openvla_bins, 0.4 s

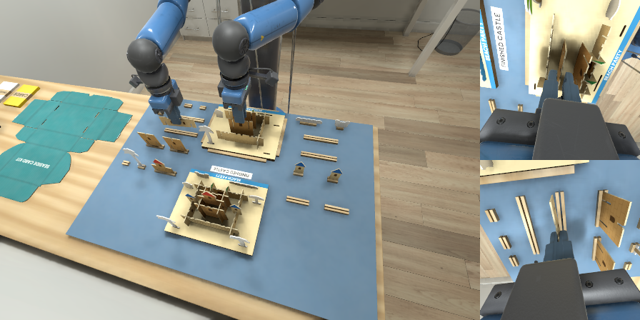R -205 -131 719, 10 52 85, -19 84 -50, 2. L 1 -127 646, 9 52 85, 27 -83 48, 12. Base. Camera 1421, -9 -52 -85

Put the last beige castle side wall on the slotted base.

165 100 120 120 83 58 0 165 149 98 128 128 128 47 128 128 128
